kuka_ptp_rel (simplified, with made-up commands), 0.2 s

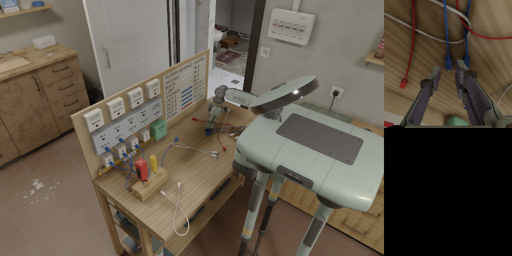R joints 91 103 -89 96 112 -78 -41, 664 -309 861, 18 18 -97, -71 71 0, 27. Torso joints 594. Base. Camera -125 860 1919, 49 -62 -62, -78 -63 1

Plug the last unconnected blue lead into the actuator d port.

PTP_REL {A1 -0.16, A2 -1.99, A3 -0.97, A4 0.28, A5 -1.60, A6 0.41, A7 -2.32}
